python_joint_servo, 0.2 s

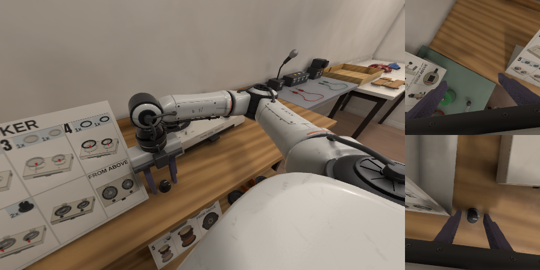R joints 83 48 -80 116 -92 97 80, 404 -191 21, 0 0 -100, -23 -97 0, 55. L joints -5 119 40 101 109 -100 46, 407 423 315, 34 17 -93, 35 -94 -4, 128. Torso joints 325. Base. Head -48 37. Camera 128 -64 427, 53 -59 -61, -74 -67 0
right.servo_j([1.446, 0.839, -1.388, 2.023, -1.608, 1.686, 1.405])
right.gripper.move(0.055)
left.servo_j([-0.091, 2.069, 0.699, 1.770, 1.904, -1.747, 0.799])
left.gripper.move(0.128)
torso.move(0.325)
base.move(0.000, 0.000, 0.000)
head.move(-0.838, 0.652)

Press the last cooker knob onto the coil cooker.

right.servo_j([1.446, 0.839, -1.387, 2.022, -1.608, 1.686, 1.403])
right.gripper.move(0.015)
